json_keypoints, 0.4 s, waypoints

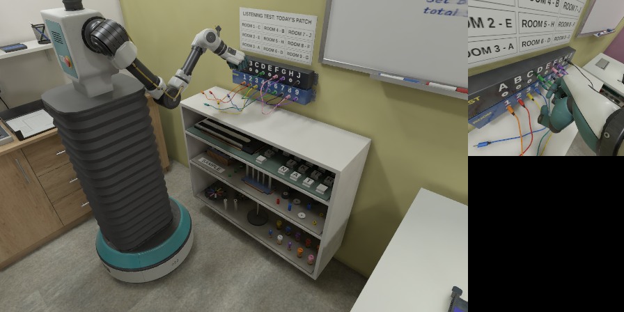R 554 -305 1072, 40 13 -91, 47 -88 8, 8, tips 18 31 106, 18 64 107, 7 43 74, -10 40 66, -21 39 60. Base. Camera -469 -1229 1549, 59 56 -58, 68 -73 -3
{"arm": {"points": [506.6, -320.6, 1181.1, 547.6, -292.8, 1070.9, 560.8, -317.3, 1073.2], "thumb": [17.8, 30.6, 105.9], "index": [17.9, 63.7, 107.4], "middle": [6.5, 43.4, 74.3], "ring": [-9.7, 40.1, 66.0], "little": [-21.4, 39.3, 59.6]}, "base": [0.0, 0.0, 0.000]}

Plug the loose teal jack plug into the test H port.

{"arm": {"points": [506.9, -320.4, 1180.9, 547.9, -292.7, 1070.7, 561.0, -317.0, 1073.0], "thumb": [17.9, 30.4, 105.9], "middle": [6.5, 43.5, 73.7], "ring": [-9.8, 40.0, 65.7], "little": [-20.8, 39.3, 58.9]}, "base": [39.9, 79.2, -0.002]}
